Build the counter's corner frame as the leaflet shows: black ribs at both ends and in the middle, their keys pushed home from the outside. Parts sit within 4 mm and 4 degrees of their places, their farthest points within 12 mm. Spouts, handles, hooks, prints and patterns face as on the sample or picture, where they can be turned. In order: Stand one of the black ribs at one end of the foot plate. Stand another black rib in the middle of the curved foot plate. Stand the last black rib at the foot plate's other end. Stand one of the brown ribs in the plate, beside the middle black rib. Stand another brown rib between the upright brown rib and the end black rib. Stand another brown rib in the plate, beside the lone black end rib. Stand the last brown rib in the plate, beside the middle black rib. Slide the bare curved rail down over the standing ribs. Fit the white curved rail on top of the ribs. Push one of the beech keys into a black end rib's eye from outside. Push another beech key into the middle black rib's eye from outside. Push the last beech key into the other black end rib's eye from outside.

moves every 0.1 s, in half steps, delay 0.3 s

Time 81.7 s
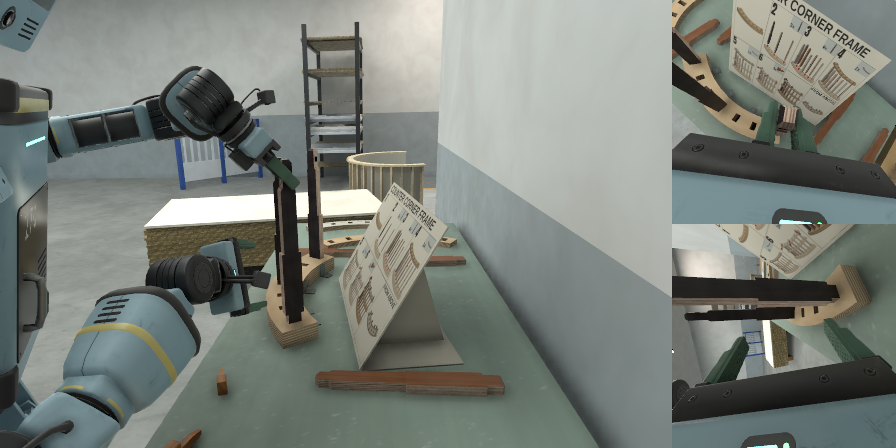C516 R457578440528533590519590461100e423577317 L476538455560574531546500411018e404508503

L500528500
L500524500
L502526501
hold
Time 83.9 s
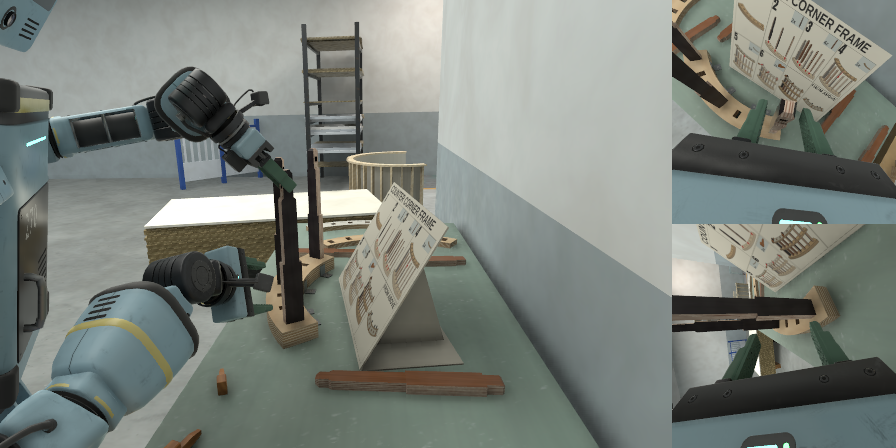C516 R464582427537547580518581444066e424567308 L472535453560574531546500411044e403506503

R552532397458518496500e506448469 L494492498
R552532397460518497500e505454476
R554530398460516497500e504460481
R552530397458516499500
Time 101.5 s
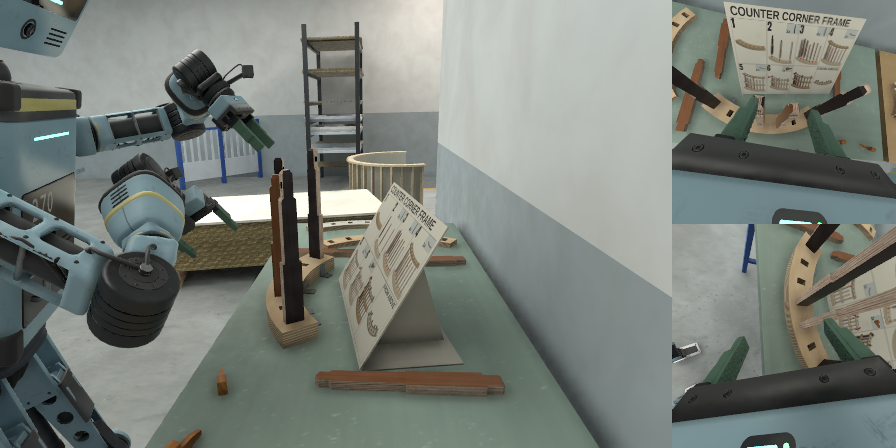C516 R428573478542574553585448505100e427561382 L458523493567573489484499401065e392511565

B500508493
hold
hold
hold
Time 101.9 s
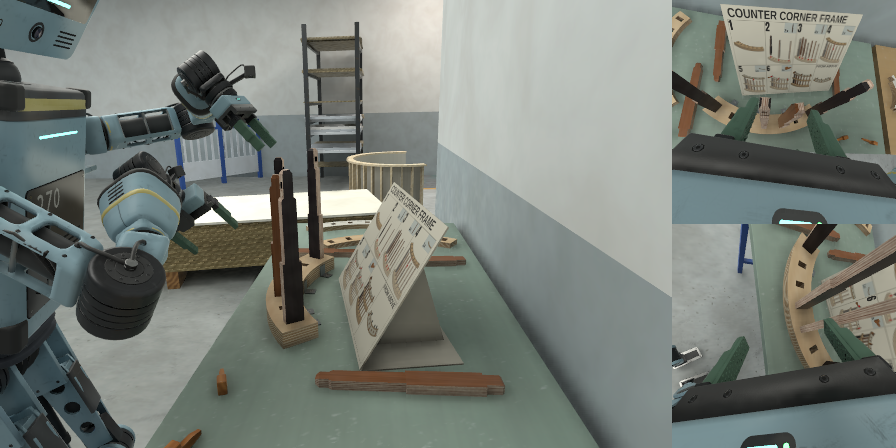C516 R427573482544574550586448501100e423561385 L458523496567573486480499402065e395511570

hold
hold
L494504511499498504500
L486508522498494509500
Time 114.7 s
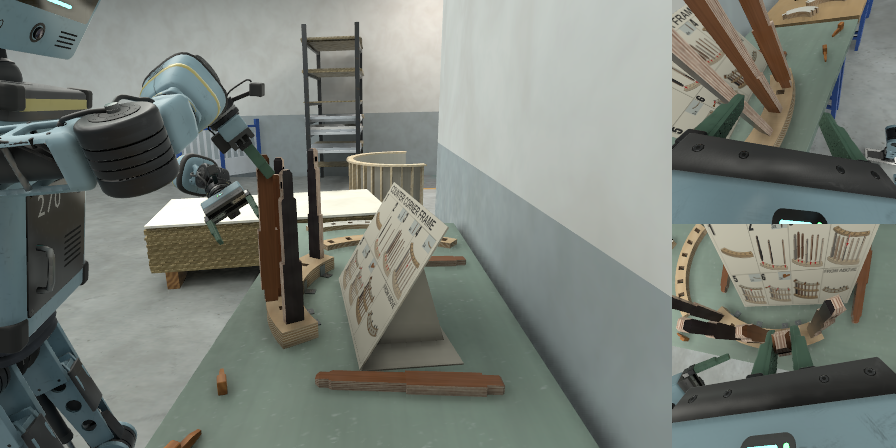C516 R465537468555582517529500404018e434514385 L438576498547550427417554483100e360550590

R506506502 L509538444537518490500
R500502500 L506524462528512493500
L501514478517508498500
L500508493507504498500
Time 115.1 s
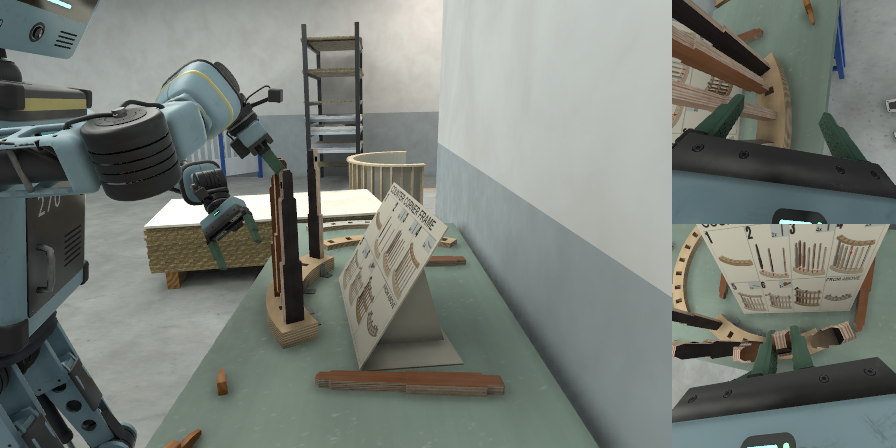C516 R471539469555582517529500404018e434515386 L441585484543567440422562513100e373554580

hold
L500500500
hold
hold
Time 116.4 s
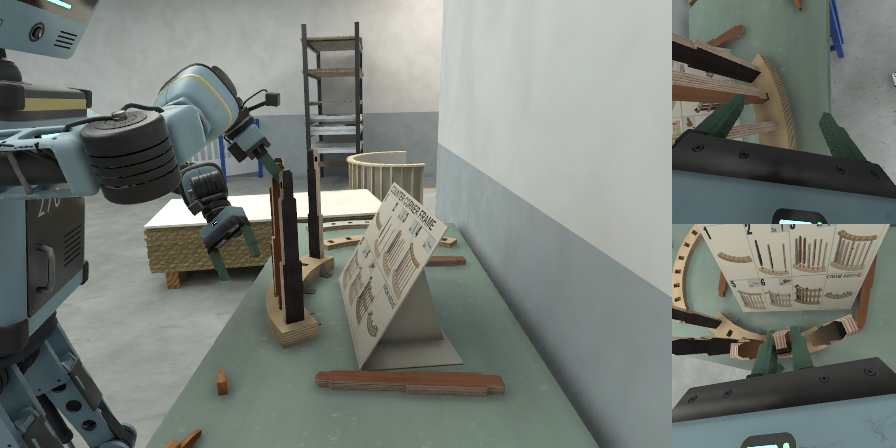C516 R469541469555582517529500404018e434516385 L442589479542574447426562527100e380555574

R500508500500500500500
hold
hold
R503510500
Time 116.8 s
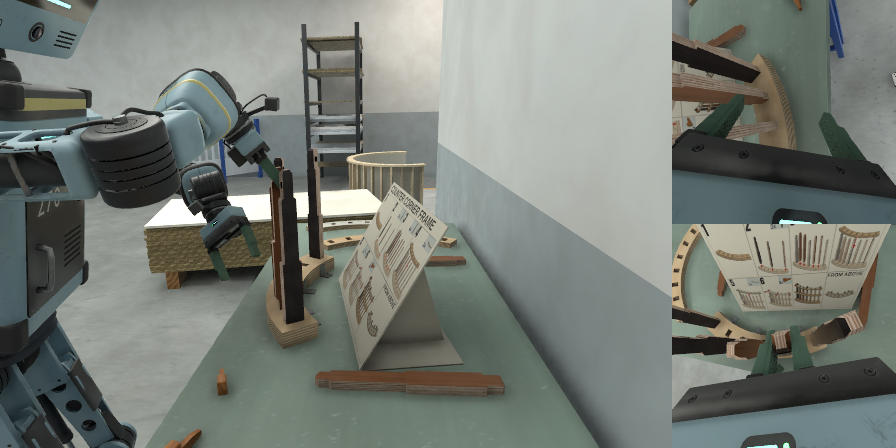C516 R469543469555582517529500404018e434517385 L442589479542574447426562527100e380555574

R503516500
R501526498
R500532500
R502536501
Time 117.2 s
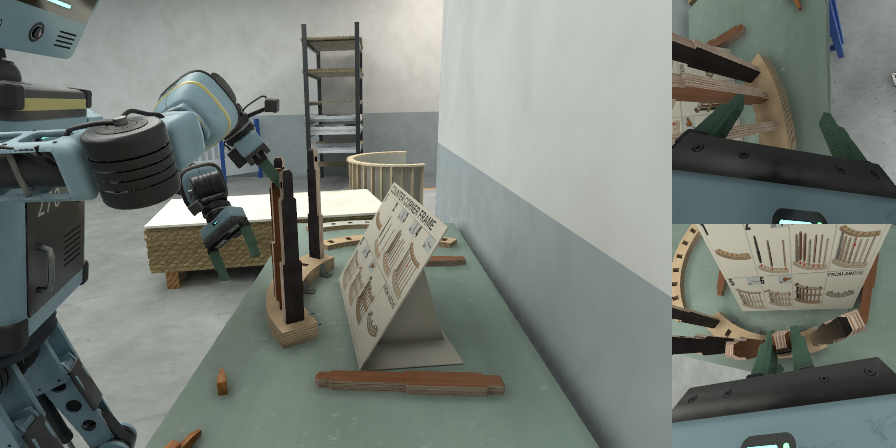C516 R469543469555582517529500404018e434517385 L442589479542574447426562527100e380555574

R502536501
R502530501
R503528500
R503528500
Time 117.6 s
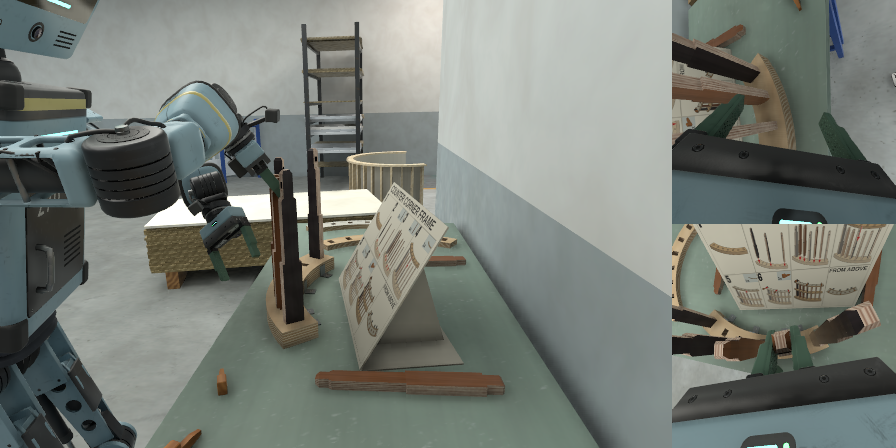C516 R469549469555581517529500404018e434520384 L442589479542574447426562527100e380555574

hold
hold
hold
R503522500
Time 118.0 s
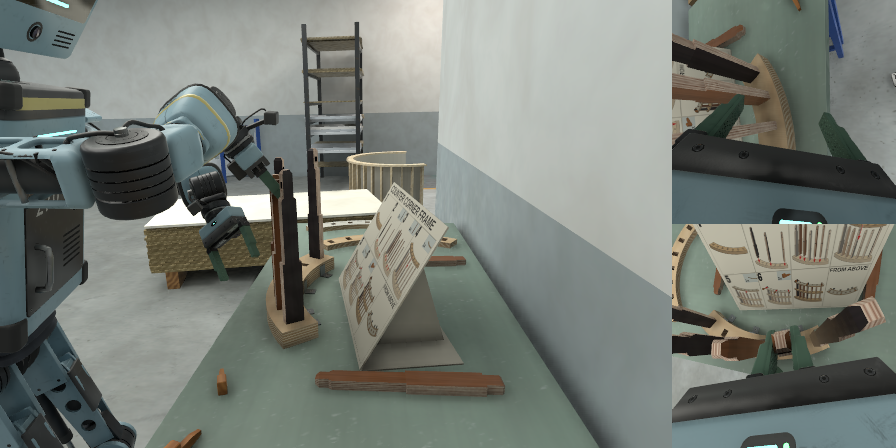C516 R468549469556581517529500404018e434520384 L442589479542574447426562527100e380555574

R503516500
R503510500
R503504500499500502526
R503504500
hold
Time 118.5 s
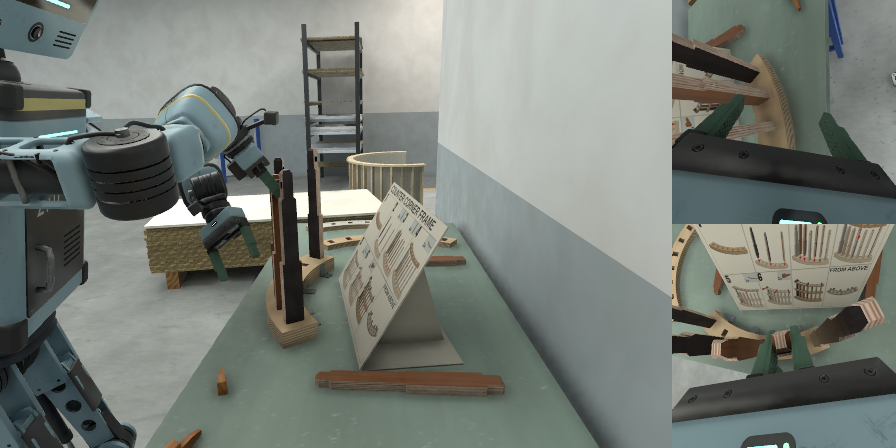C516 R468549469556581517529500404018e434520384 L442589479542574447426561527100e380555574

hold
R497498500 L499500502
R496492499 L497498508
R491482498 L495494516
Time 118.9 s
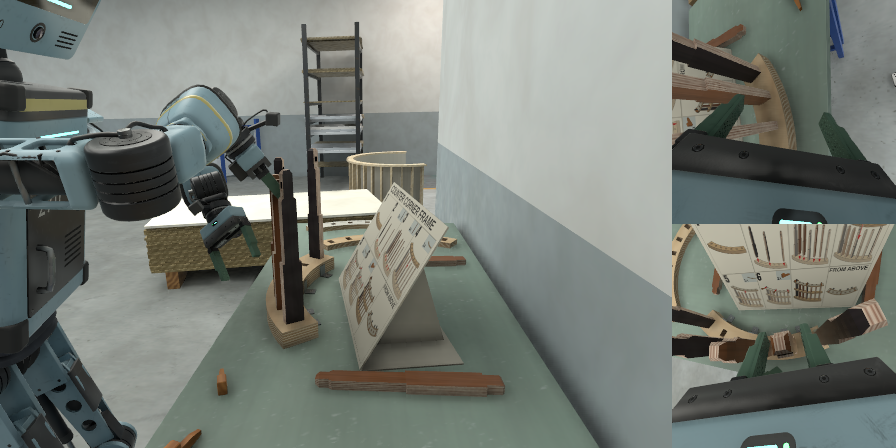C516 R469549469556581517529500404044e434520384 L442589479542574447426562527100e380555574

R484466495 L493484532
R475452494501498498522 L491476546
R472438494502494497500 L488470559
R478430496503490492500 L488468563
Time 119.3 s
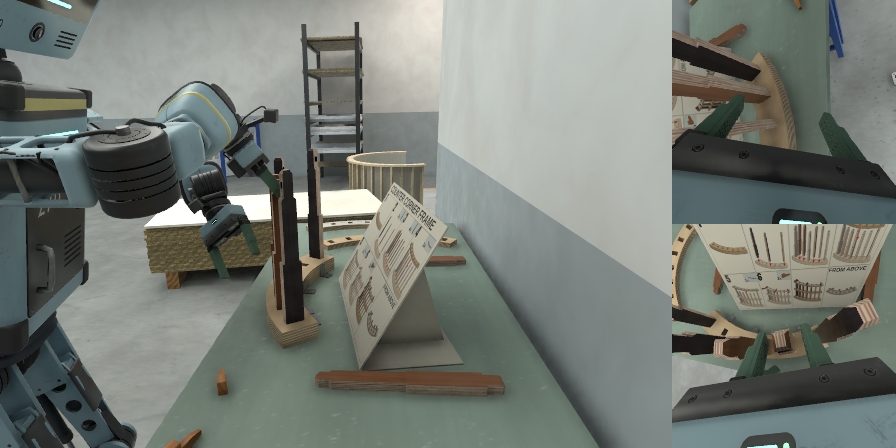C516 R467546469556581517529500404044e434518384 L441587481542574447426562527100e378553577

R486428499506484489500 L488468559
R494434501506482489500 L491474548
R499452502504484491500 L496482532
R500470503505490494500 L498490519
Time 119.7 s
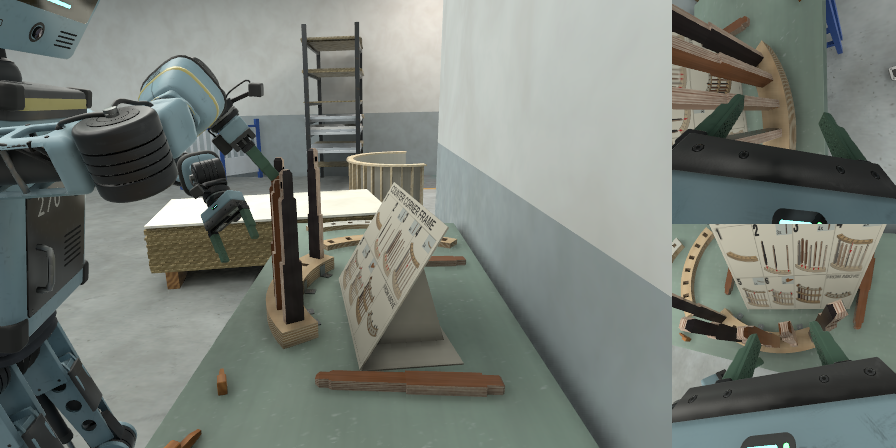C516 R462532468558578522535501406066e433512381 L439580494542574447426562527100e370546586

R502488501502496497500 L498496509
hold
hold
R500500500
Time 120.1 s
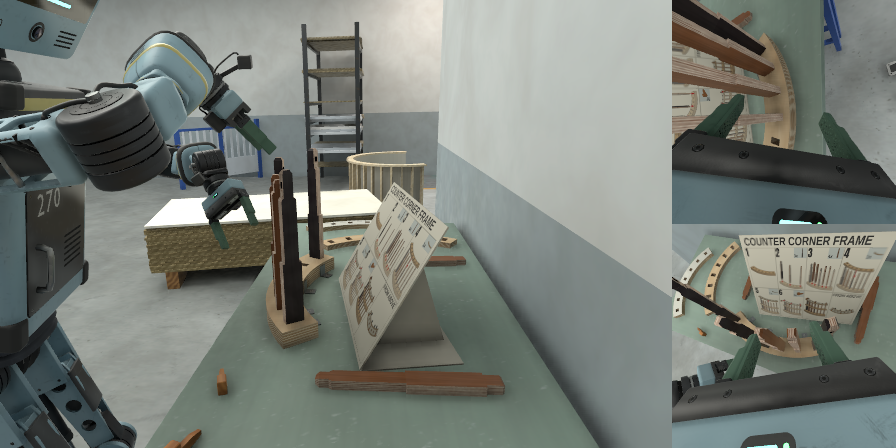C516 R462523468560574531544502410066e433510379 L437576500542574447426562527100e366544589

hold
B501498503
B506494511
R501502498 B512488523
B519482535
B525477546
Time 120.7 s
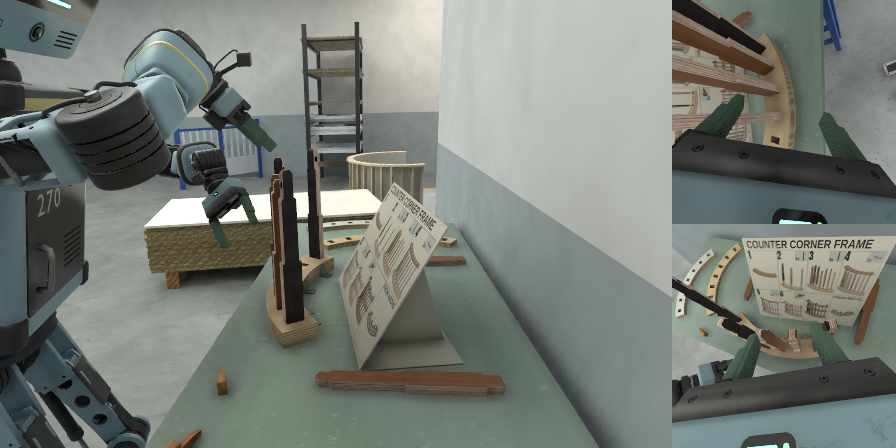C516 R462522469560574531545501411066e435509380 L437576501543574447426562526100e366544589

B529473554
B532470559
B534468563
L502502501 B535468565
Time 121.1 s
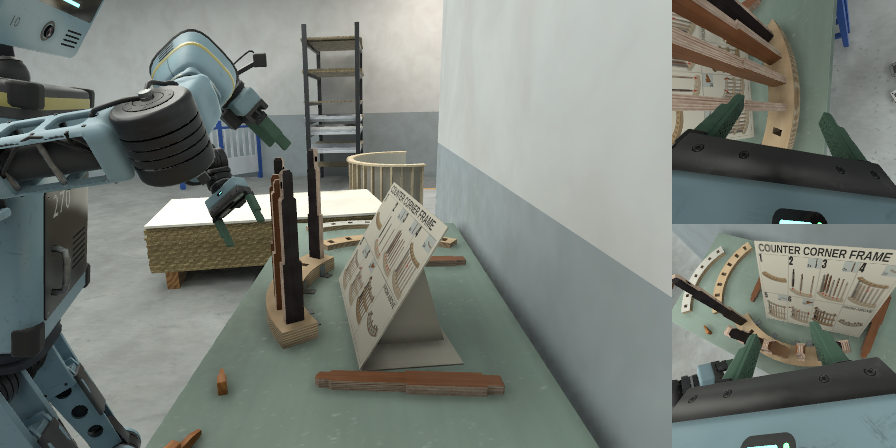C516 R470522477556574538555501416066e456509386 L442576506549574453423562518100e360544584

B534469565
B532470561
B529473554
B525477547
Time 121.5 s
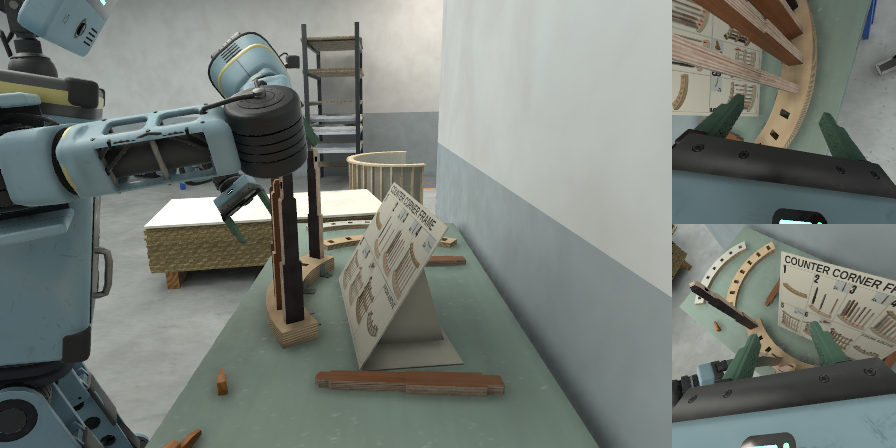C516 R482522492547574548570502429066e486509401 L448576515557574463421562502100e352544576

B520481538
B514486527
B508493514
hold
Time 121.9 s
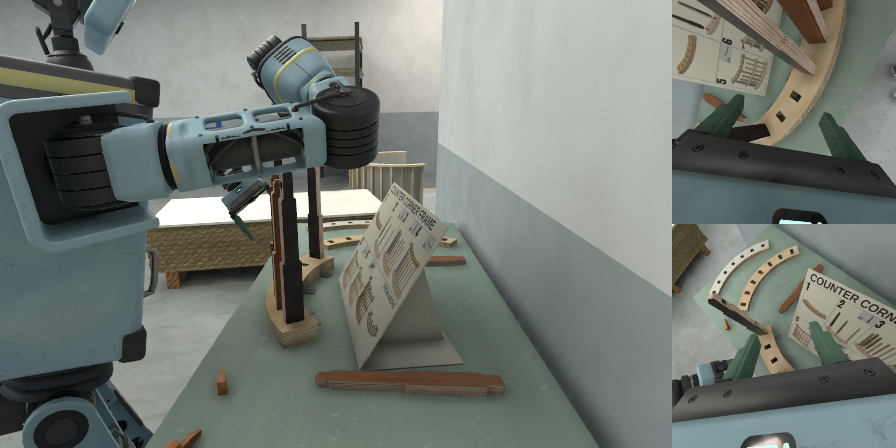C516 R489522505540574555580502440066e502509413 L452576523561574472422562491100e348544570

hold
hold
hold
hold
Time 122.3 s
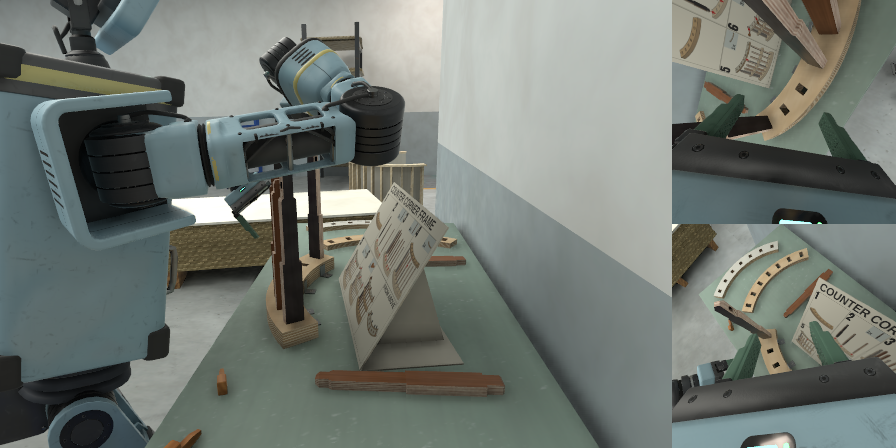C516 R491522510537574557583502444066e509509419 L453577526563574475422562487100e347544568

hold
hold
hold
R502504487497496498500
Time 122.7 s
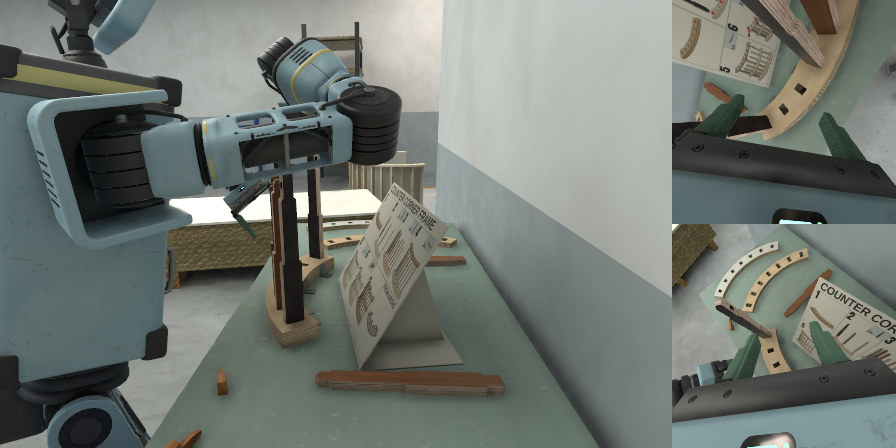C516 R490522510537574557583502444066e509509418 L453577526563574475422562487100e347544568

R506510472494492495500
R510516450489484492500
R514522428481478488500
R517526410478472486500
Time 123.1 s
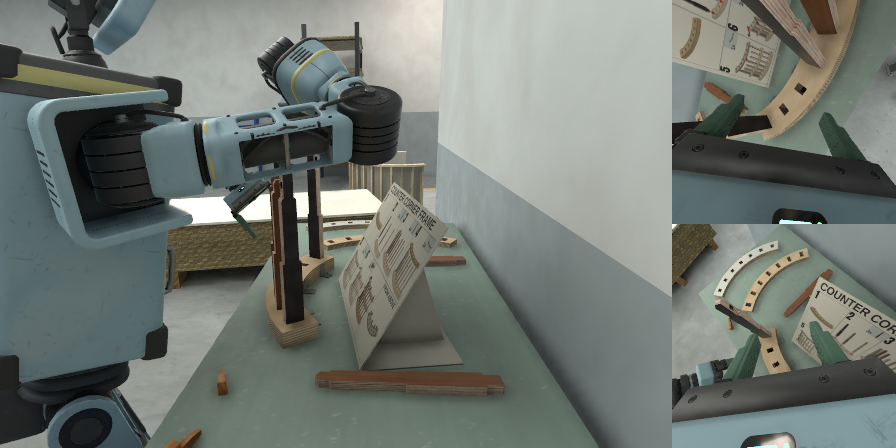C516 R490523508537574556584499446066e510510416 L453577526563574475422562487100e347544568

R519530402476468485500
R518532399476468485500
R518532399475468486500
R520534400477466488500
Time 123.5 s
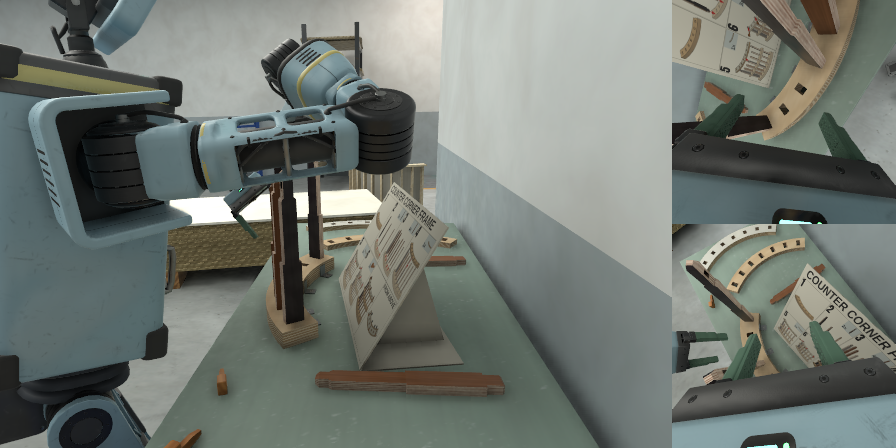C516 R493527494535577553591487460066e512511404 L453576526563574475422562487100e347544568

R520538403477464490500
R521546406478462493500
R522552411479462494500
R524558415481460498500
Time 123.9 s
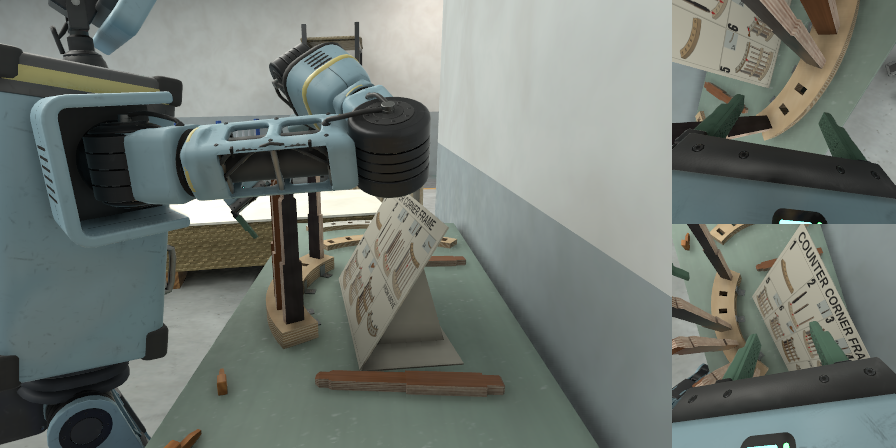C516 R498535469530583547595470491066e512516374 L453577526563574475422562487100e347544568

R522564417482458501500
R524566418483456502500
R523566420486456502500
R521564418486456502500
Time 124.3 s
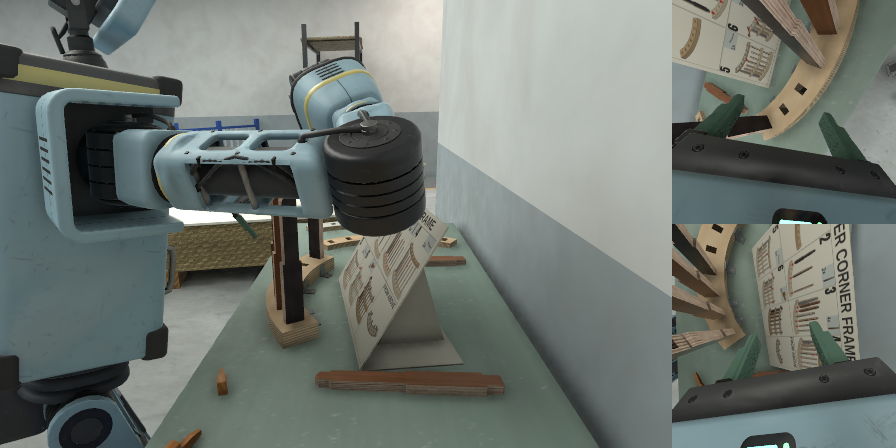C516 R503547449519589541592469524066e503519351 L453577526563574475422562487100e347544568

R522564417488454503500
R522564417489454504500
R522566417492454504500
R523564420494454505500
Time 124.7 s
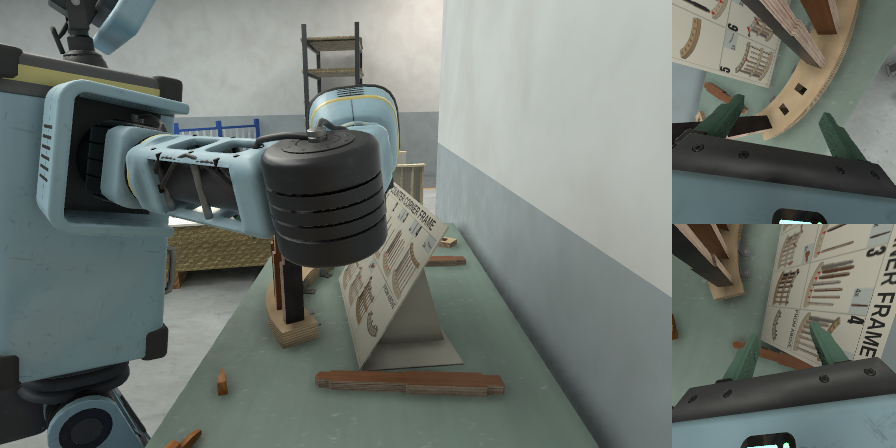C516 R507560433506593536581474552066e494519338 L453576526563574475422562487100e347544568

R526564422494456505500
R535560436494458505500
R548556453492460507500
R564552478491464508500
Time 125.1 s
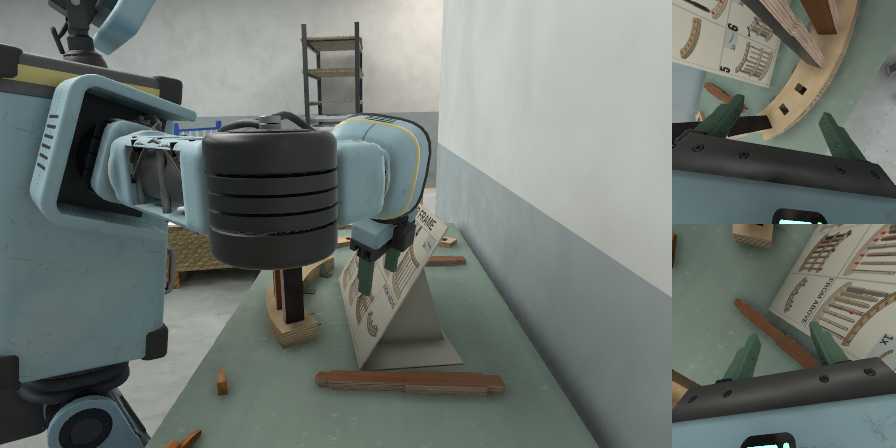C516 R513576413489595529556481581066e484516328 L453576526563574475422562487100e347544568

R577550498490470507500
R584546511490472507500e566540579
R588544513490474507500
R584538515490476507500
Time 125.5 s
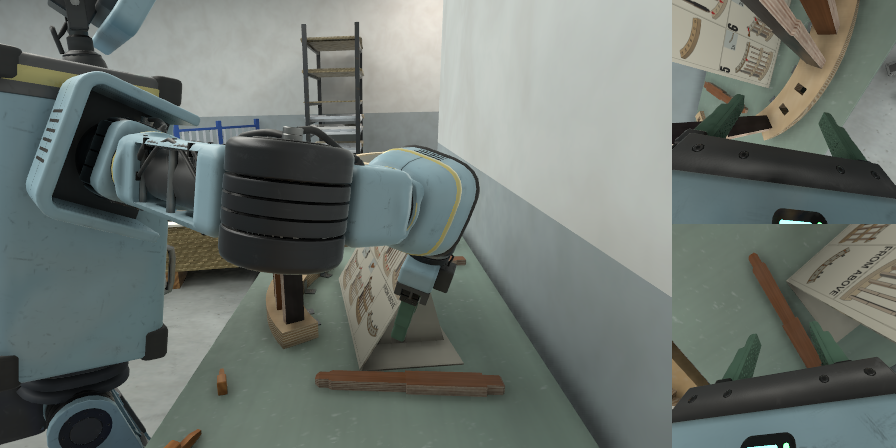C516 R525588405477595519532489594066e493522337 L453577526563574475422562487100e347544568

R570536513490478507500
R552524511495484504500
R532514507496490502500
R515506504
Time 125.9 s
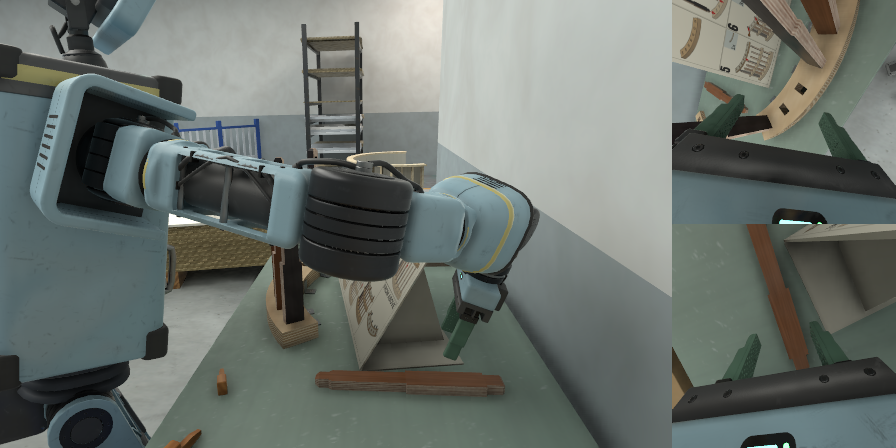C516 R543598407467594507514497599066e505530357 L453577526563574475422562487100e347544568

hold
hold
R497508500
R493518500
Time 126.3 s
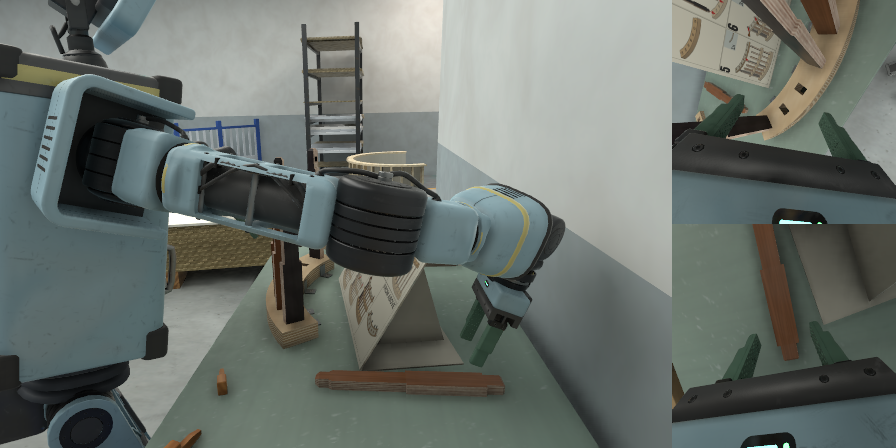C516 R549601408465594503507500600066e507532363 L453576526563574475422562487100e347544568

R488534499
R484546498
R483548500
R484542501
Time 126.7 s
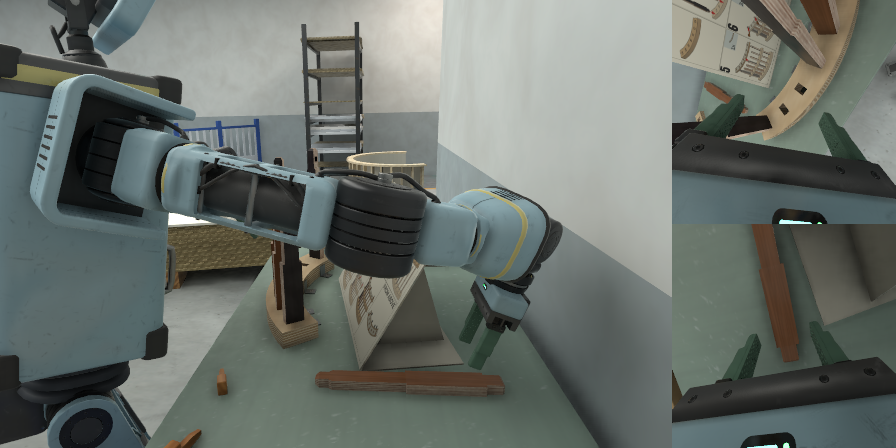C516 R548603408466594503507500600066e507533363 L453577526563574475422562487100e347544568

R486538502
R487532500
R493522500
R496514499500500500460
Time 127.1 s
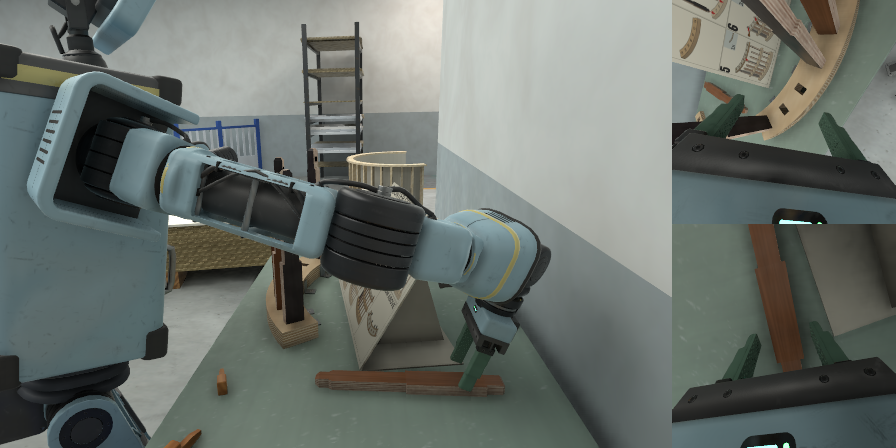C516 R545613408465594503507500600066e506537362 L453577526563574475422562487100e347544568

R497508500500500500460
R499504502500500500460
R499504502500500500460
R499504502500500500490
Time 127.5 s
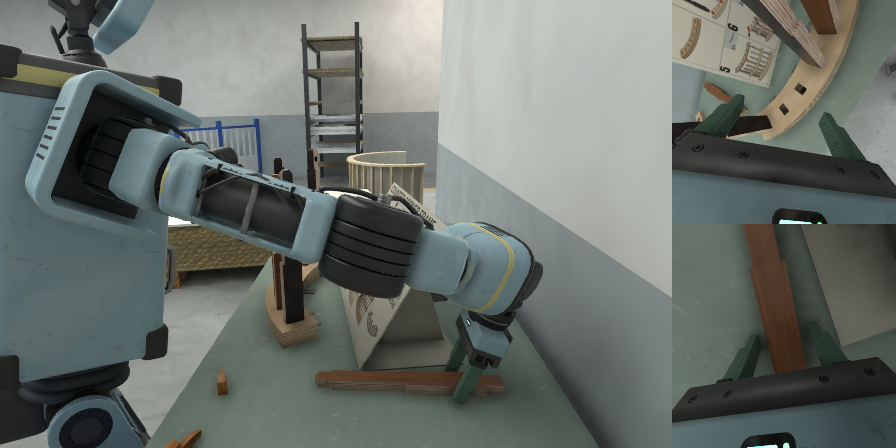C516 R543617408466594503508500600051e505538362 L453576526563574475422562487100e347544568

R499504502500500500490
R499502502500500500490 L500498500
R500496503 L499490502496496502500
R502486501 L495478504489490504460
R504468498 L488458506481480508460
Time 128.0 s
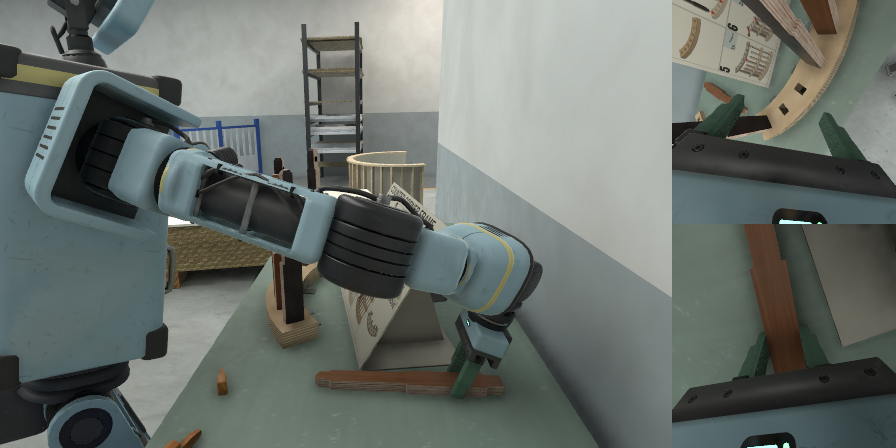C516 R543617408466594502508500600039e505538362 L453577526563574475422562487100e347544568

R504452498 L483442510474472511460
R502434497504502501500 L482428511469466514471
R504420495509504502500 L482420511464464518500
R502410491512504501500 L488416506461464516500
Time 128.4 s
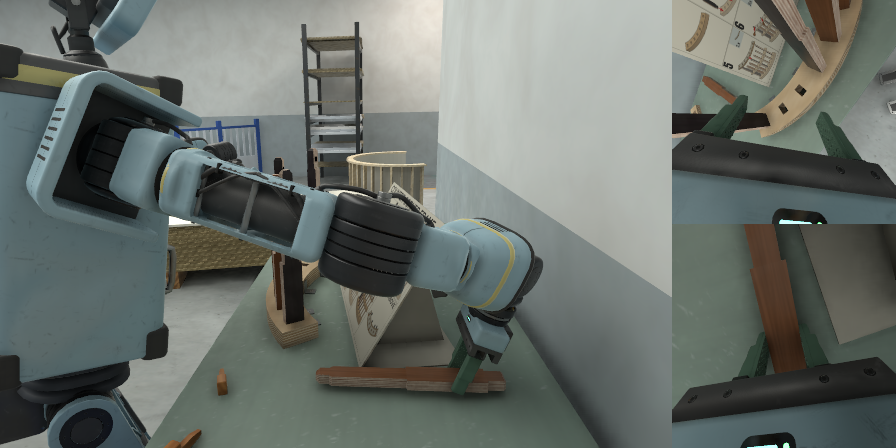C516 R543613408466594502507500600039e505536360 L451570527562574474422556472077e345540569

R499402492516504502500 L502416501459464514500
R498398489518506503500 L519416494460468513500
R497398488518506503500 L535414486457470510500e546474505
R498396489518506503500 L547414480456470509500e555474504
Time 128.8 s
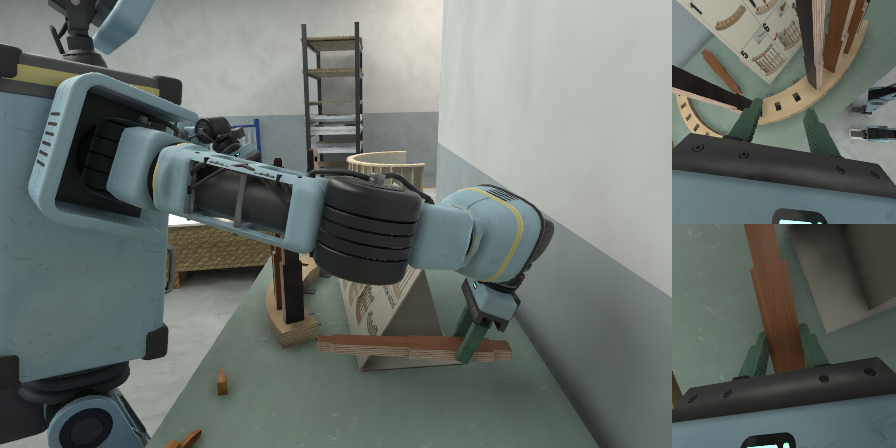C516 R544598407466594508510495599039e504531355 L448554529562573471428538442056e344535570

R498396489519506502500 L553414480456472509500
R495400496517508500500 L556416482455472506500
R491406506516510502500 L558418486455470504500
R484420528512516504500 L560420493454470501500
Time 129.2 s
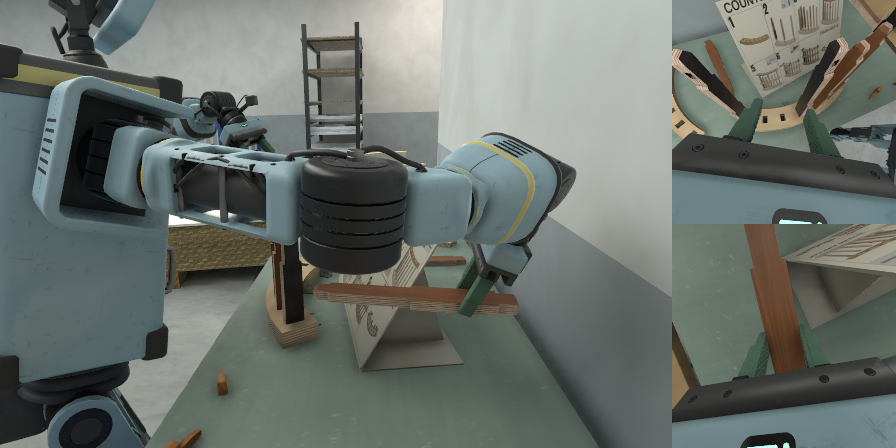C516 R544575405465591522514482597039e500524347 L454535526564567463443509419056e353530571

R478432549508524503500e496482495 L564422495456468499500
R470444570505530504500 L564422495454468498500
R465450584505532506500 L561422496455472496500
R463456590504534508500 L556432499458476496500
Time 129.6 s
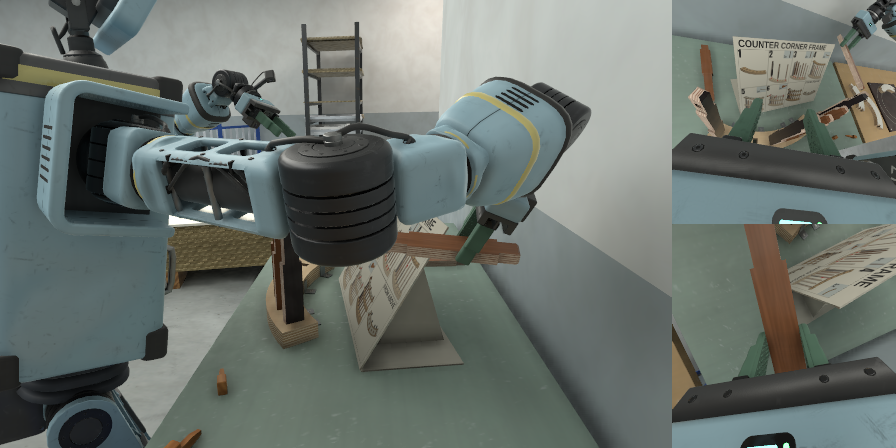C516 R541553408468587537526470592039e497519343 L469514523572553455465473411056e369525569

R464454591505534506500 L550440500462478497500
R466456589508534509500 L536456499472484497500
R464458591511534508500 L521472498482492497500
R466466595516532509500 L509488502491496498500
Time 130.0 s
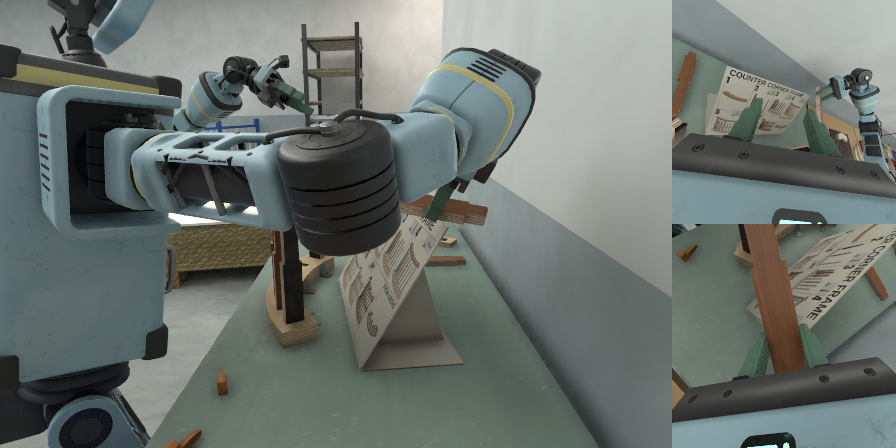C516 R533542426475585547549469582039e499518345 L482498522582537456481444419056e378522567

R467472600523530510500
R470482603530530510500e509504514
R470488603537528510500e506504509
R472490604539526512500 L500500497
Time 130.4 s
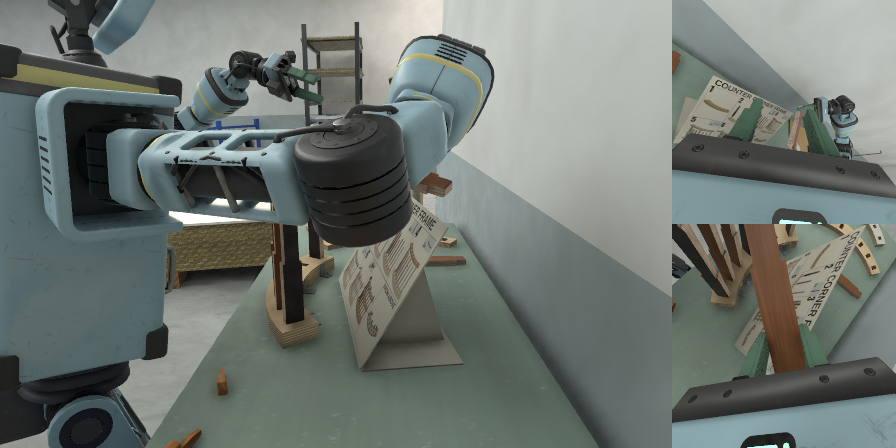C516 R525533447484578560569466563039e502518350 L486493522585530457485435425056e380521566

R475492604539524512500
R475494596537522510500
R478494583533518510500
R484494558524512508500
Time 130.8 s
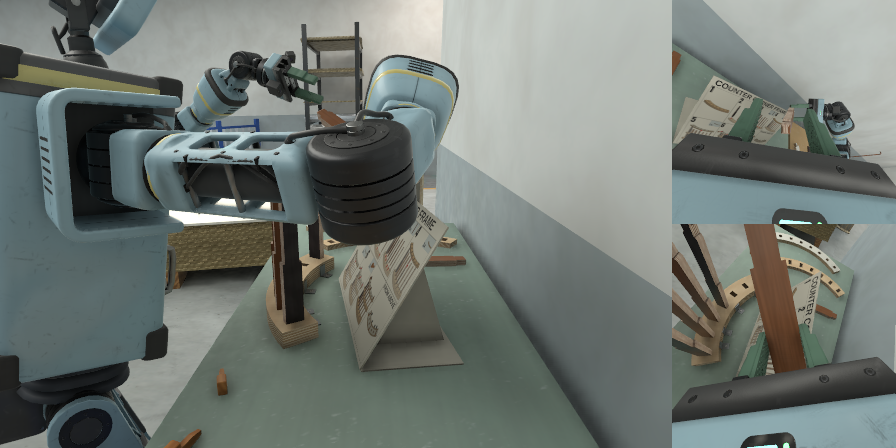C516 R519531467491562578582460541039e504519353 L486493522585530457485435425056e380521566

R491498536516508505500
R495498516 L500500500
R499500504
R503500500502500501500
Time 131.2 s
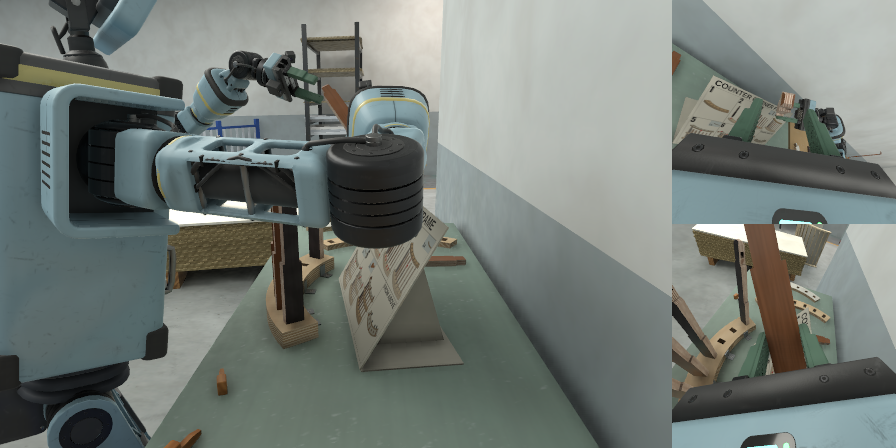C516 R514529485499541591590460519039e507523360 L486493522585530457485435425056e380521566

hold
hold
R500500500 L508502496
L517502490
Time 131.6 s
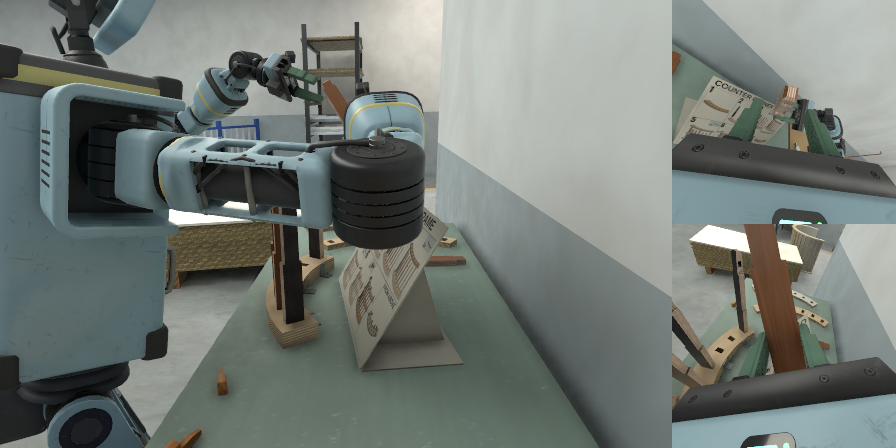C516 R514529487500538592590460517039e507523361 L486493522585530457485435425056e380521566

L530504483
L538506479
L541510478502498501500
L537512480
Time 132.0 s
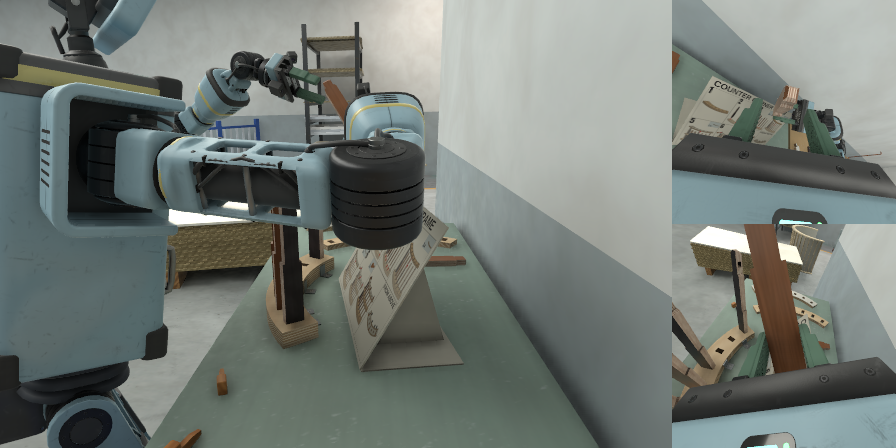C516 R514529487500538592590460517039e507523361 L488493521585530457485435425056e383521564

L526510485
L516506492
hold
hold
